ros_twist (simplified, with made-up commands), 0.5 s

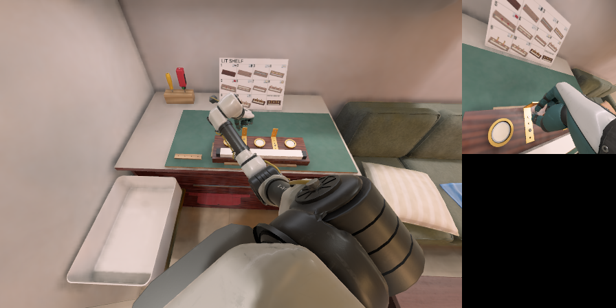R 500 -458 145, 0 0 -100, 28 -96 0, 0, tips 15 37 125, 16 58 126, 6 44 72, -9 40 64, -21 39 58. Base. Head -38 52. Camera 54 -50 711, 48 -38 -79, -61 -79 0

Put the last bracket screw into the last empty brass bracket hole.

twist: {linear: {x: -0.143, y: -0.169, z: 0.000}, angular: {x: -0.01, y: 0.00, z: -0.96}}
gripper: {position: 0.000}
thumb: {thumb_x: 0.000, thumb_y: 0.000, thumb_z: 0.000}
index: {index_x: 0.000, index_y: 0.000, index_z: 0.000}
middle: {middle_x: 0.000, middle_y: 0.000, middle_z: 0.000}
ring: {ring_x: 0.000, ring_y: 0.000, ring_z: 0.000}
little: {little_x: 0.000, little_y: 0.000, little_z: 0.000}
cmd_vel: {linear: {x: 0.000, y: 0.000}, angular: {z: 0.000}}
head: {pan: 0.00, tilt: 0.00}
